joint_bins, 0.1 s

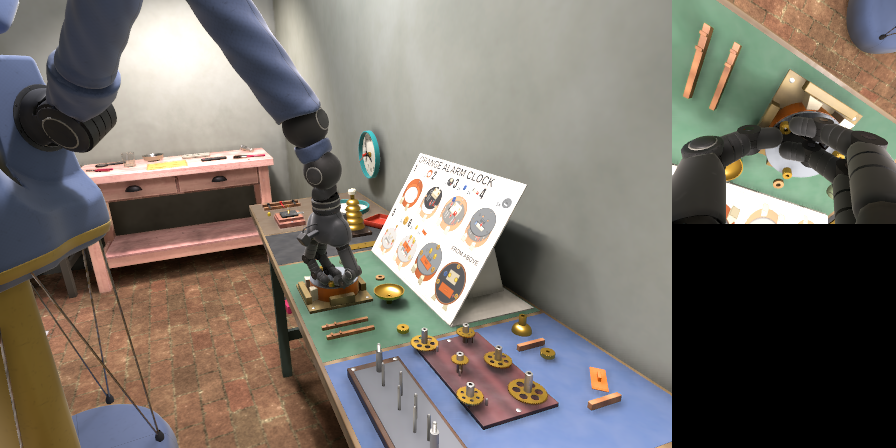R joints 28 136 -96 117 -18 17 19, 71 -857 852, 12 0 -99, 48 87 6, 1, tips 0 -14 158, 15 15 161, -15 5 157. Torso joints 630. Base. Camera -760 -1134 1281, 90 29 -32, 29 -96 -6

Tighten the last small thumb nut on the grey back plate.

134 128 128 127 122 129 165 0 128 128 128 128 128 128 128 128 128 128 128 128 128
